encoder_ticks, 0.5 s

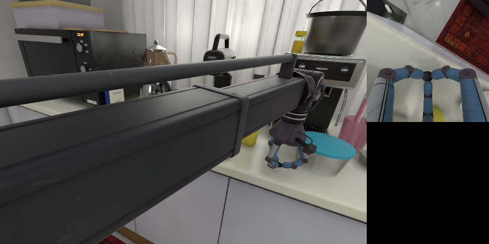R joints 20 210 214 0 -90 -110, 848 -302 814, 0 0 -100, 0 100 0, 18, tips 0 -18 132, 14 8 132, -14 9 132. Torso joints 568. Camera 303 -246 1154, 82 40 -41, 45 -89 4
2281,210,214,2046,1019,792,18,0,-18,132,14,8,132,-14,9,132,568

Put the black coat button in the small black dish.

2187,200,204,2047,1018,886,3,0,-15,130,9,5,128,-9,5,128,568
